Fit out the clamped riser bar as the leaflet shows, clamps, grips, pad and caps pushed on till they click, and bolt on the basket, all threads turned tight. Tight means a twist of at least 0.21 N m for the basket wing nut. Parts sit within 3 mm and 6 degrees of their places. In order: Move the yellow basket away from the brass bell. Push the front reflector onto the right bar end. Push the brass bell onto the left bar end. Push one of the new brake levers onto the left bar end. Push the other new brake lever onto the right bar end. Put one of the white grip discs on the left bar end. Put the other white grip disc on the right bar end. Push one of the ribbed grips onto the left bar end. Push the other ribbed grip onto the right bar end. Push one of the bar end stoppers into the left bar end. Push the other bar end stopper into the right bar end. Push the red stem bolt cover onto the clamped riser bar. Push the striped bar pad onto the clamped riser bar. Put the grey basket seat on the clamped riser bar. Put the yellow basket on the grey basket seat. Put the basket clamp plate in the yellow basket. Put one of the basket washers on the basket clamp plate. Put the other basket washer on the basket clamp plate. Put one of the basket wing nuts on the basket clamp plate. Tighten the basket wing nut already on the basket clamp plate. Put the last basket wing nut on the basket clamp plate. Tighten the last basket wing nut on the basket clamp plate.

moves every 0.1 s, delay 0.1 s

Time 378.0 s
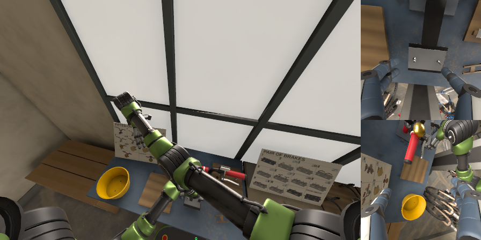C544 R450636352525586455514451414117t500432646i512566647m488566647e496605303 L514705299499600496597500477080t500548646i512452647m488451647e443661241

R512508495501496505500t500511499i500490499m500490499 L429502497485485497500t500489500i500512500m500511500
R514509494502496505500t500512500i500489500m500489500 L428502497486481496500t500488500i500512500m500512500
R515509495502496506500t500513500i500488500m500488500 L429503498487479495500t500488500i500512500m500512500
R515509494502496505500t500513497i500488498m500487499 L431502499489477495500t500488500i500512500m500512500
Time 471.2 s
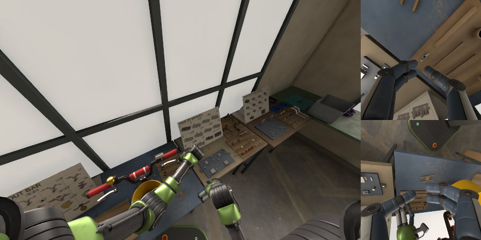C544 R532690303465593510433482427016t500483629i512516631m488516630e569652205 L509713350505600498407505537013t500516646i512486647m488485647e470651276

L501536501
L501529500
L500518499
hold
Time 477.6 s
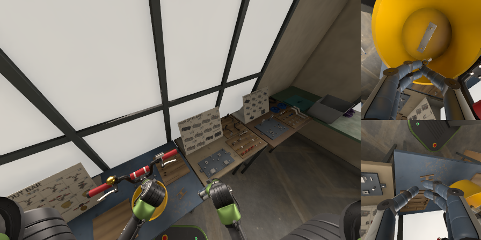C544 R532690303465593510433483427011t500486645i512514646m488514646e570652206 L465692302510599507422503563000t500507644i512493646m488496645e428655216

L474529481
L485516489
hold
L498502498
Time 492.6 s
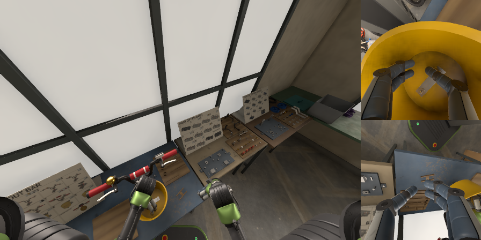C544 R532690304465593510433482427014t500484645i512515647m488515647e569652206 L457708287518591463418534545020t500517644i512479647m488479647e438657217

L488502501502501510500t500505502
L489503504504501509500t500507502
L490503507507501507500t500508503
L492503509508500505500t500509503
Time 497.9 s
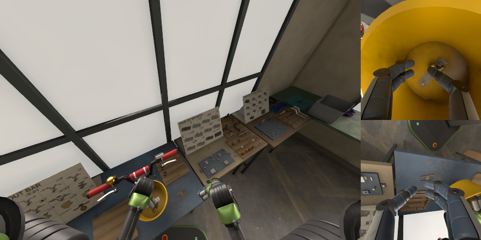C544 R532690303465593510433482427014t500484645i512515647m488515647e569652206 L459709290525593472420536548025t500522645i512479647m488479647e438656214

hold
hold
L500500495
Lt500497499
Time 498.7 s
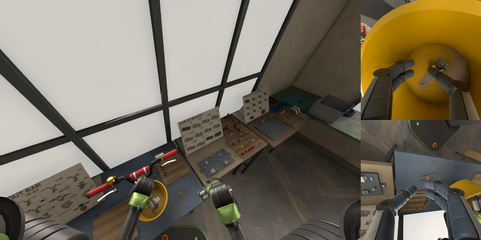C544 R532690303465593510433482427014t500484645i512515647m488515647e569652206 L459709290525592470420537548026t500522645i512479647m488479647e438656215

hold
Lt500496500
hold
hold
hold
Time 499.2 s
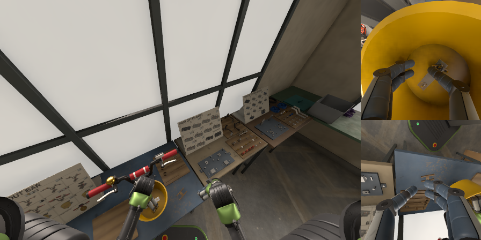C544 R532690303465593510433482427014t500484645i512515647m488515647e569652206 L459708289524592468420537547026t500522646i512479647m488479647e438656215

L500500498501499500500
L500498501504499500500
L500490503505499500500
L500479504506499500500t500498499
L500464503
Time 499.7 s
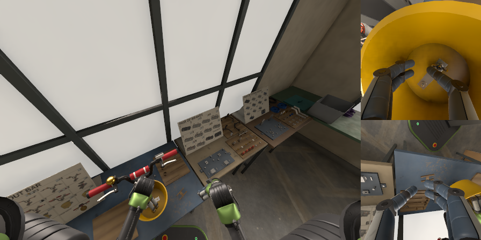C544 R532690304465593510433482427014t500484645i512515647m488515647e569652206 L459708290525593471420536548023t500520645i512479647m488479647e438656215

L498453502502500501500t500502500
L489447498500503506500t500503500
L477449494499507512500
L461458487497510520500
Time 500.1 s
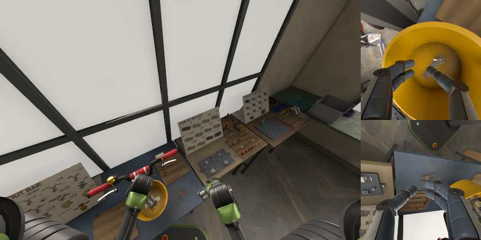C544 R532690304465593510433483427014t500484645i512515647m488515647e569652206 L458696291523594475420533549024t500520645i512479647m488479647e438656216

L448469481494510525500
L440478475492506528500
L436484471490500529500
L434488468490491528500
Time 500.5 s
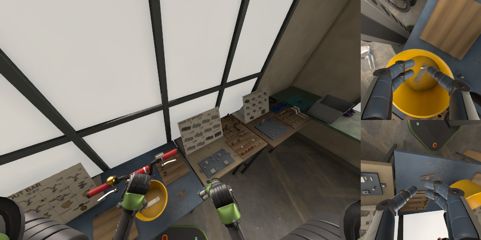C544 R532690304465593510433483427014t500484645i512515647m488515647e569652206 L445685287500595470419518556025t500522645i512479647m488479647e437656215

L434491466490483527500
L435492467491475524500
L438492469492470522500
L443492477495467516500
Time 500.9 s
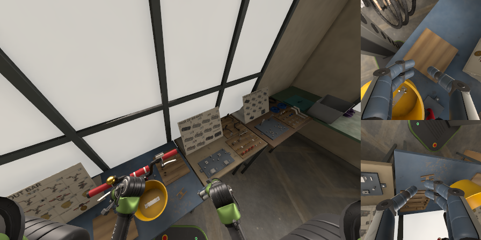C544 R532690304465593510433483427014t500484645i512515647m488515647e569652206 L424681277479589459410499543025t500522645i512479647m488479647e441654210

L448492484499466511500
L454493491506467505500
L460494494512469501500
L465497495519471498500
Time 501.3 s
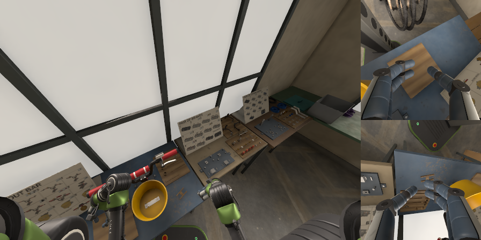C544 R532690304465593510433483427014t500484645i512515647m488515647e569652206 L408679271484585450401488510025t500522645i512479647m488479647e451656216

L468500493524472497500
L470504491527472497500
L471508489528472498500
L472513488529473500500
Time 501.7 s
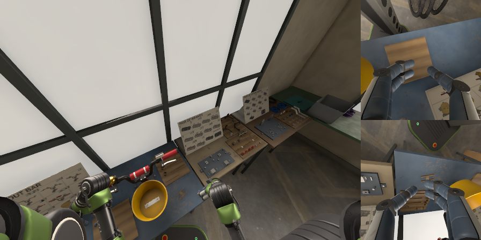C544 R532690304465593510433483427014t500484645i512515647m488515647e569652206 L399679269501595467403493478025t500522645i512479647m488479647e458658223

L473517486530473502500
L474520484531472505500
L476521483532471508500
L478521482532470510500
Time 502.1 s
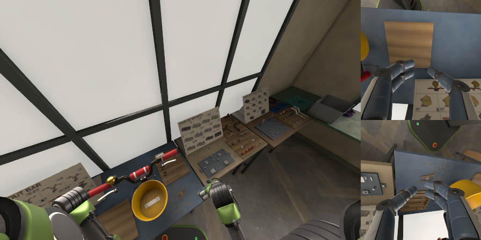C544 R532690304465593510433483427014t500484645i512515647m488515647e569652206 L390683267506600499413504450025t500522645i512479647m488479647e467657228

L481519483530471512500
L487514488522478510500
L493508493
L497503497506494503500
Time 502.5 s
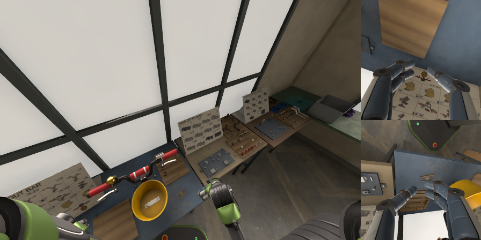C544 R532690304465593510433483427014t500484645i512515647m488515647e569652206 L383689262491595530431516430025t500522645i512479647m488479647e480654233

hold
hold
hold
hold
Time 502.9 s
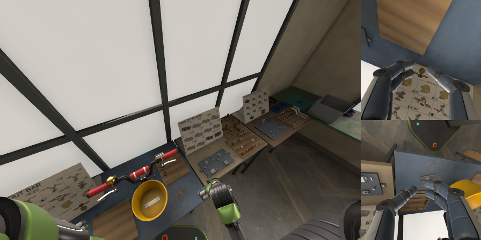C544 R532690304465593510433483427014t500484645i512515647m488515647e569652206 L383690262487593534434518427025t500522645i512479647m488479647e483653234

B498498506
B496494516
B493488529
B490483540
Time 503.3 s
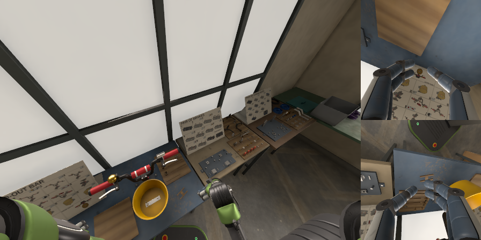C544 R533690303465593510433483427014t500484645i512515647m488515647e569652205 L383690262487593534434518427025t500522645i512479647m488479647e483653234

B487478551
B485474561
B483470569
B482468575
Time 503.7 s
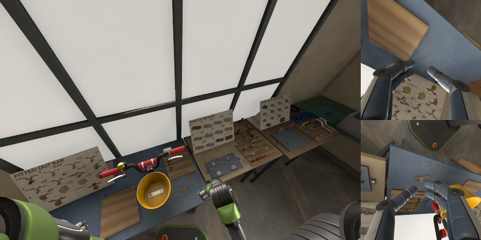C544 R533690304465593510433483427014t500484645i512515647m488515647e568652206 L383690262487593534434518427025t500522645i512479647m488479647e482653236

B481466580
R501500500 B481465583
B481464584
B481465582
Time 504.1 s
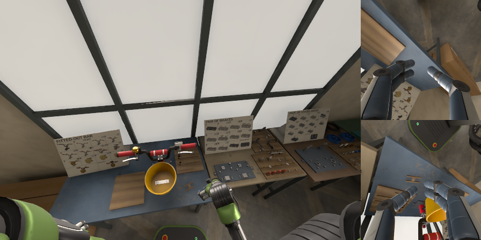C544 R532690304465593510433483427014t500484645i512515647m488515647e567652206 L383690262487593535434518427025t500522645i512479647m488479647e482653236

B482466579
B483468574
B484471568
B485475560
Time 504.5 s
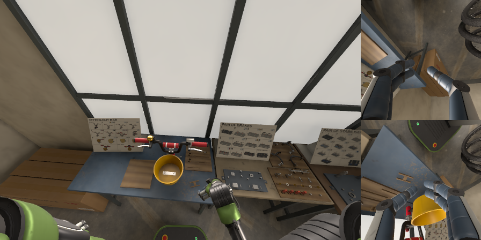C543 R532690304465593510433483427014t500484645i512515647m488515647e567653206 L382690262487593535434518427025t500522645i512479647m488479647e481653236

B488479550
B490483539
L499501501 B493489528
B496494515
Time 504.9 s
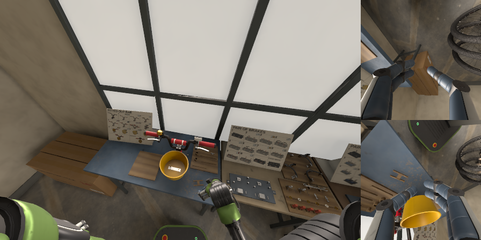C543 R532690304465593510433483427014t500484645i512515647m488515647e568652206 L382690262487593535434518427025t500522645i512479647m488479647e482653235

hold
hold
hold
hold
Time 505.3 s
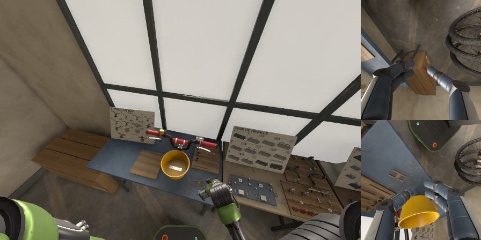C544 R532690304465593510433483427014t500484645i512515647m488515647e569652206 L383690262487593534434518427025t500522645i512479647m488479647e483653234

hold
hold
R505502506498513505500
R510505512497526510500
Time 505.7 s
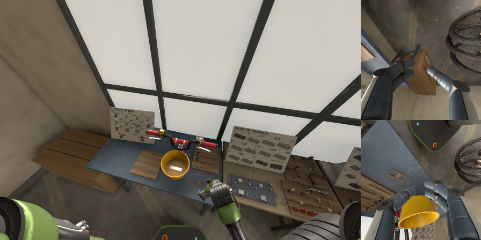C544 R532690304465593510433482428014t500484645i512515647m488515647e569652206 L383690262487593534434518427025t500522645i512479647m488479647e483653234

R514507518495537515500
R516508520494541517500
R518508521494543518500
R518508521494543518500
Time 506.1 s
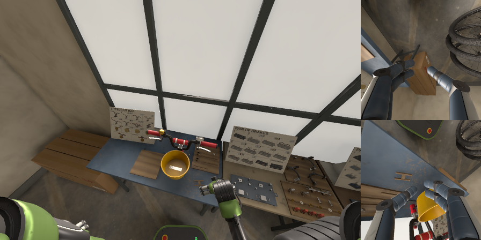C544 R536692309456588520416468456014t500484645i512515647m488515647e564654207 L383690262487593534434518427025t500522645i512479647m488479647e483653234

R519508521495544518500
R519508521494544518500
R519508522494544518500
R520508523494543518500
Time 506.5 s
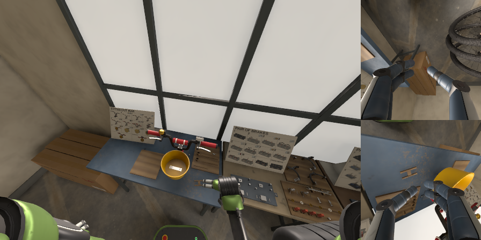C544 R541694316453581536414450499014t500484645i512515647m488515647e558655210 L383690262487593534434518427025t500522645i512479647m488479647e483653234

R521509523494543518500
R521509523494543519500
R522509524493543519500
R522509525493543519500
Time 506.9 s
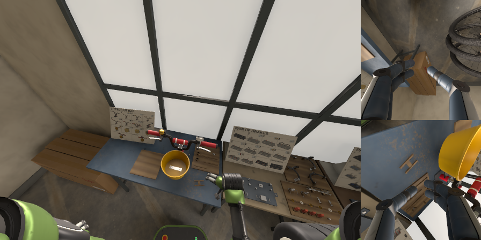C544 R548697323458574552434436538014t500484645i512515647m488515647e554657216 L383690262487593534434518427025t500522645i512479647m488479647e483653234

R523510525492543519500
R524510526492542520500
R524510527491542520500
R525510528490542521500
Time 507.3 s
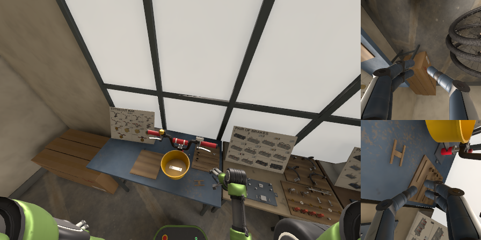C544 R555700332469571563472430566014t500484645i512515647m488515647e553659223 L383690262487593534434518427025t500522645i512479647m488479647e483653234

R526510530489541521500
R527510531488541522500
R528511532487540522500
R529511534486539523500
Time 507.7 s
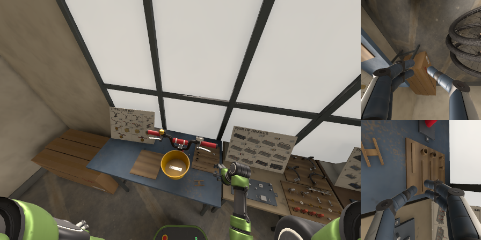C544 R563703341481573565519437576014t500484645i512515647m488515647e553660234 L383690262487593534434518427025t500522645i512479647m488479647e483653234

R529511536484537524500
R529511538483536525500
R528511541481533524500
R525511543479530521500
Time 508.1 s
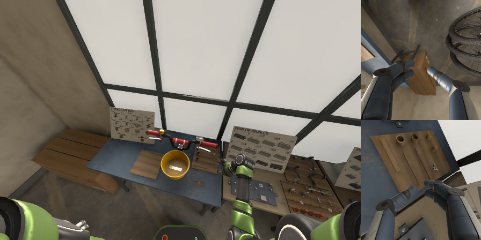C544 R572707352486580559561460568014t500484645i512515647m488515647e558661249 L383690262487593534434518427025t500522645i512479647m488479647e483653234

R520510546477524515500
R513508546476518508500
R504506545476511500500
R498503543476505493500
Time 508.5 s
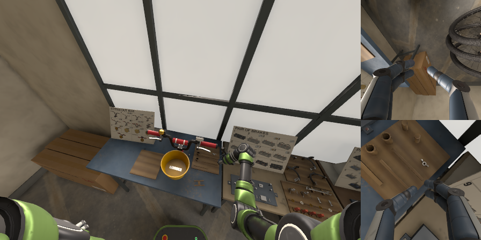C544 R578711365486590542581486556014t500484645i512515647m488515647e567656269 L382690262487593534434518427025t500522645i512479647m488479647e483653234

R493500540477500487500
R490498536480498484500
R491497525486497487500
R494497514492498492500
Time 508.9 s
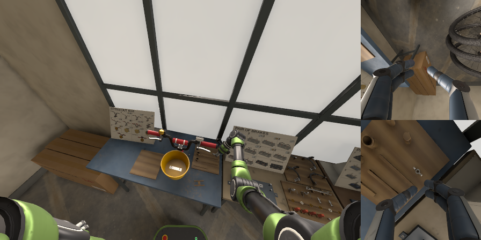C544 R576712377498598519581490558014t500484645i512515647m488515647e570646291 L382690261487593534434518427025t500522645i512479647m488479647e483653233

hold
R499498500
hold
hold
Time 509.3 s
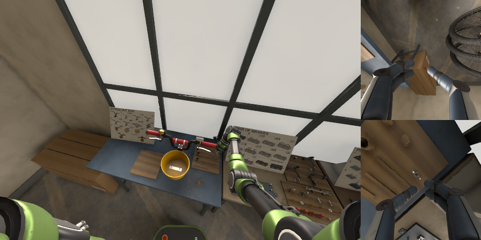C544 R576712379502599515580489560014t500484645i512515647m488515647e569641298 L383690261487593534434518427025t500522645i512479647m488479647e483652234

hold
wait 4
R498513500500501499500
R496527503
R496535504
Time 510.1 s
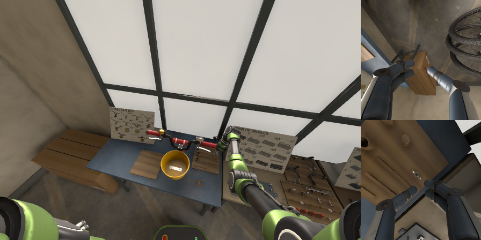C544 R575712379502599515580489560014t500484645i512515647m488515647e569641299 L383690261487593534434518427025t500522645i512479647m488479647e483652234

R497533504501501499500
R499523502
hold
hold
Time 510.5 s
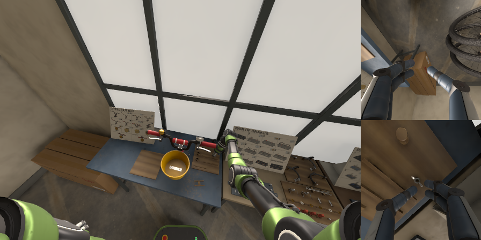C544 R575723380503599515580488559014t500484645i512515647m488515647e569638303 L383690261487593534434518427025t500522645i512479647m488479647e483652233

hold
hold
hold
R500500500
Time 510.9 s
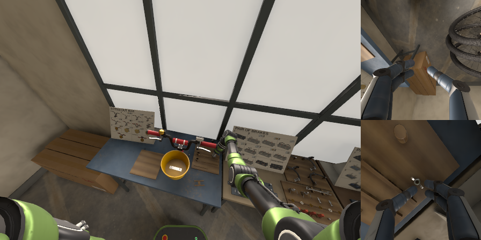C544 R575724381504599515580488558014t500484645i512515647m488515647e569637303 L383690261487593534434518427025t500522645i512479647m488479647e483652234

R500500501
hold
hold
hold
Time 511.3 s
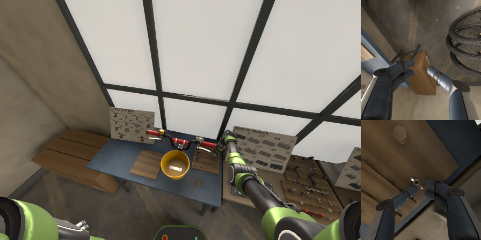C544 R575724381504599515580488558014t500484645i512515647m488515647e569637304 L383690261487593534434518427025t500522645i512479647m488479647e483653234

hold
Rt500504500i500495500m500495500
hold
Rt500505500i500494500m500495500
R500500499t500504500i500494500m500495500
Rt500504500i500494500m500495500
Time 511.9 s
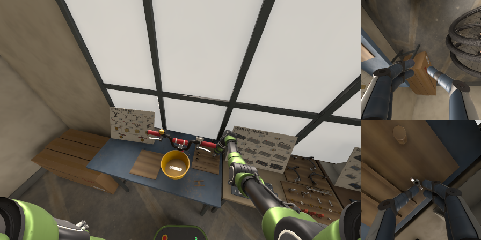C544 R575724381504599515580488558006t500488645i512511647m488511647e569637304 L383690261487593534434518427025t500522645i512479647m488479647e483653234

Rt500504500i500495500m500495500
Rt500504501m500496500
Rt500501499i500497498m500499499
Rt500504497i500495497m500497498
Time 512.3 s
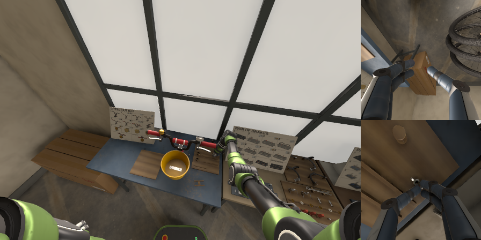C544 R575724381504599515580488558000t500492646i512507648m488506647e569637304 L383690261487593534434518427025t500522645i512479647m488479647e483653234

Rt500504497i500494497
Rt500505498i500494498m500497499
hold
hold
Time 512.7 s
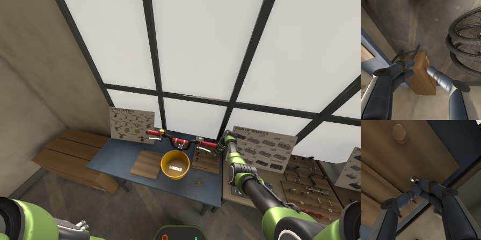C544 R575724381504599515580488558000t500493644i512506647m488504645e569637304 L383690261487593534434518427025t500522645i512479647m488479647e483652233

R500495499
R500491499
R500483499
R500479499
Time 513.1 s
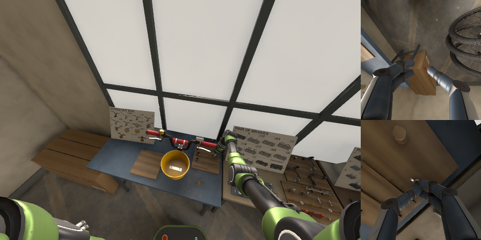C544 R575723381504599515580488558000t500493645i512506647m488503645e569637303 L383690261487593534434518427025t500522645i512479647m488479647e483653234

R500482499
R500488499
hold
hold
